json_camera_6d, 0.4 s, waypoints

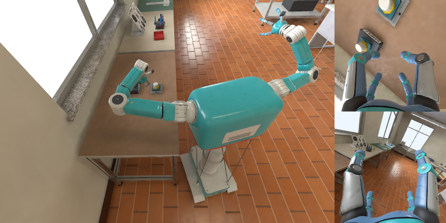R 652 -570 990, -24 -70 67, 92 5 38, 126, tips 0 -73 123, 72 0 123, 0 72 123, -72 0 123. L -193 -204 1148, -16 33 93, 96 26 7, 63, tips 0 38 123, 38 0 123, 0 -38 123, -38 0 123. Base. Camera 957, -6 -62 -78
{"right": {"position": [0.652, -0.570, 0.990], "rotation": [0.304, -0.711, -0.635, 0.923, 0.053, 0.382], "gripper": 0.126, "thumb": [0.000, -0.073, 0.123], "index": [0.072, 0.000, 0.123], "middle": [0.000, 0.072, 0.123], "ring": [-0.072, 0.000, 0.123]}, "left": {"position": [-0.193, -0.204, 1.148], "rotation": [0.220, -0.906, 0.363, 0.962, 0.263, 0.073], "gripper": 0.063, "thumb": [0.000, 0.038, 0.123], "index": [0.038, 0.000, 0.123], "middle": [0.000, -0.038, 0.123], "ring": [-0.038, 0.000, 0.123]}, "base": [0.000, 0.000, 0.000]}

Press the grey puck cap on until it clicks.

{"done": true}
